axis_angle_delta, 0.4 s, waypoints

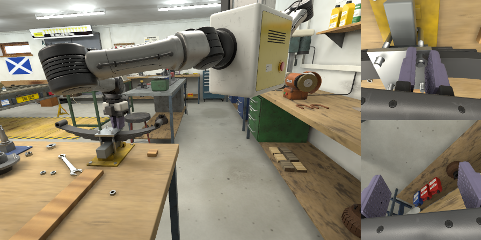R 275 -415 336, 0 0 -100, 0 -100 0, 94. L 394 390 130, 0 0 -100, -90 -44 0, 16. Base. Camera -347 710 383, 70 -65 -30, -69 -72 -4

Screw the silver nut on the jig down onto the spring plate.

right position: 0.0 0.0 0.0
left position: 0.0 0.0 -0.1; rotation: 0.01 0.00 -1.00 51.6; gripper: 0.0
